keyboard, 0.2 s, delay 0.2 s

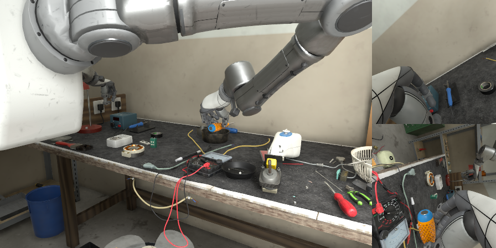R 108 208 923, 30 74 60, -90 1 44, 17, tips 16 33 134, 26 71 136, 7 62 136, -11 62 132. L -361 187 1324, 11 95 29, -34 31 -89, 5, tips 17 -35 122, 18 -67 124, 7 -47 80, -11 -44 71. Camera 389, 0 22 98, 100 1 0

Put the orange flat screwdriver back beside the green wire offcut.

R> d37 s30 q5 x15 L> x1
